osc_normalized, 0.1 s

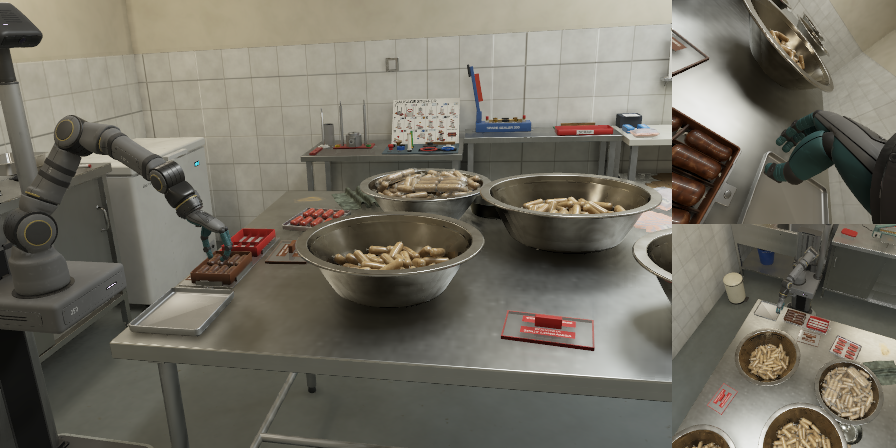R 556 23 956, 0 0 -100, 99 -17 0, 27, tips 13 19 104, 18 59 105, 4 59 105. Base. Camera 1177 -1162 1433, -25 92 -30, 97 25 -6

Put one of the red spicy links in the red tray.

[-0.001, -0.003, 0.001, 0.000, 0.000, 0.000, 0.51, 0.000, 0.000, 0.000, 0.000, 0.000, 0.000, 0.000, 0.000, 0.000, 0.005, 0.045, 0.000]
